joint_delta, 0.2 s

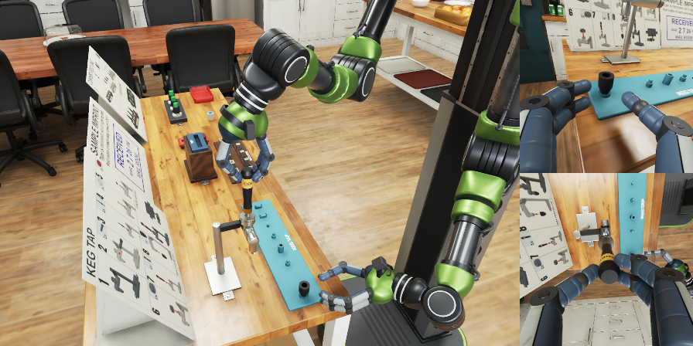R joints -39 38 82 -22 -86 -149, 600 143 299, 0 0 -100, -100 -5 0, 15, tips 0 -16 144, 12 17 146, -12 16 146. L joints 43 -9 69 77 -97 -25, 454 258 39, 93 -33 -18, -33 -94 0, 36, tips 0 27 146, 12 -26 146, -12 -26 147. Torso joints 798. Base. Camera 738 747 735, -22 -79 -57, -96 28 -1

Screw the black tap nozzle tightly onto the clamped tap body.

R490516471433462608485t500513495i500488496m500489496 L500500500500500500501t500500500i500500500m500500500 B500500500
